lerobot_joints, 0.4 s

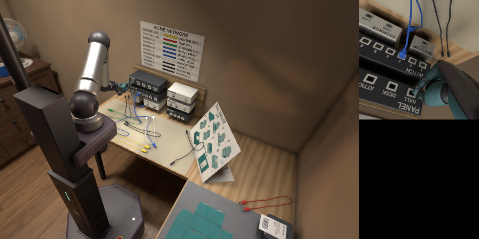R joints -26 60 10 101 -135 55 -11, 630 199 209, 97 -18 18, 21 14 -97, 0, tips 8 47 122, 19 44 123, 6 44 73, -10 40 65, -21 39 59. Torso joints 783. Base. Camera -411 -650 997, 71 29 -64, 45 -89 9
{"j1.pos": -25.9, "j2.pos": 60.4, "j3.pos": 10.0, "j4.pos": 100.8, "j5.pos": -135.4, "j6.pos": 55.0, "j7.pos": -10.7, "grip.pos": 0, "thumb_x.pos": 7.8, "thumb_y.pos": 46.7, "thumb_z.pos": 121.7, "index_x.pos": 18.5, "index_y.pos": 44.1, "index_z.pos": 122.7, "middle_x.pos": 6.4, "middle_y.pos": 43.8, "middle_z.pos": 73.1, "ring_x.pos": -10.0, "ring_y.pos": 40.4, "ring_z.pos": 65.3, "little_x.pos": -21.4, "little_y.pos": 39.4, "little_z.pos": 58.7, "t1.pos": 783.0, "forward.pos": 0.0, "left.pos": 0.0, "turn_left.pos": 0.0}

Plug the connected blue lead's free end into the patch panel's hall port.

{"j1.pos": -22.3, "j2.pos": 53.8, "j3.pos": 15.3, "j4.pos": 113.7, "j5.pos": -138.9, "j6.pos": 58.2, "j7.pos": 1.5, "grip.pos": 15, "thumb_x.pos": 13.3, "thumb_y.pos": 26.6, "thumb_z.pos": 124.2, "index_x.pos": 17.5, "index_y.pos": 66.8, "index_z.pos": 126.2, "middle_x.pos": 6.4, "middle_y.pos": 43.9, "middle_z.pos": 74.6, "ring_x.pos": -10.1, "ring_y.pos": 40.4, "ring_z.pos": 65.9, "little_x.pos": -21.1, "little_y.pos": 39.2, "little_z.pos": 58.6, "t1.pos": 782.1, "forward.pos": 0.0, "left.pos": 0.0, "turn_left.pos": 0.0}
